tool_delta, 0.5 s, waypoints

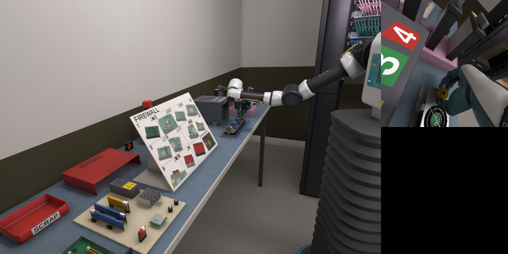R 299 427 1362, 0 100 0, 66 0 75, 19, tips 16 29 124, 24 63 125, 6 63 125, -10 40 58, -21 41 52. Base. Camera 479, -2 34 94, 100 6 0

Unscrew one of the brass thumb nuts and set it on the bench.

R499501500500500386485t500518495i499492498m500491497r500502498l500500499 B500500500
